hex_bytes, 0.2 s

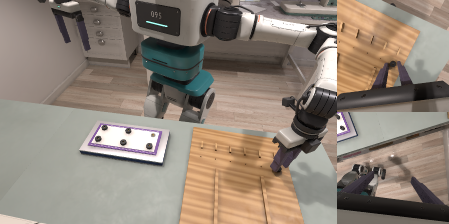R -402 357 842, 0 100 0, -82 0 57, 128. L 356 550 354, 0 100 0, 94 0 34, 31. Base. Camera 587, 0 67 74, 100 0 0

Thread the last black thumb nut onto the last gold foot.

80080080080080080000080180086E800800800C20800800800
